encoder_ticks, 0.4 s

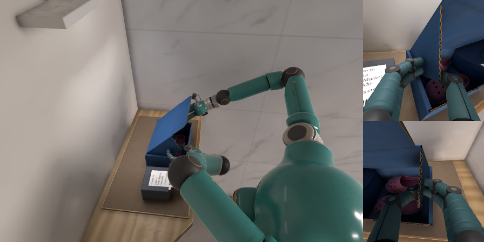R joints 67 100 -75 109 91 -6 99, 561 -374 150, 79 36 -50, 38 -92 -6, 0, tips 0 -9 145, 12 8 146, -12 5 146. L joints 119 3 -111 95 -151 88 51, 503 -164 132, 96 -13 -26, -10 -99 13, 0, tips 0 10 146, 12 -7 146, -12 -7 147. Torso joints 470. Base. Camera 168 449 901, 32 -69 -65, -91 -42 0
2813,3188,1199,3291,3081,1976,3178,0,0,-9,145,12,8,146,-12,5,146,3403,2077,789,3128,335,3054,2624,0,0,10,146,12,-7,146,-12,-7,147,470,0,0,2048

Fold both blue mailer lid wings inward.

2814,3186,1197,3289,3068,1975,3179,5,0,-14,146,12,12,146,-12,9,146,3412,2075,780,3131,334,3053,2627,0,0,-3,139,12,0,144,-12,4,143,470,0,0,2048
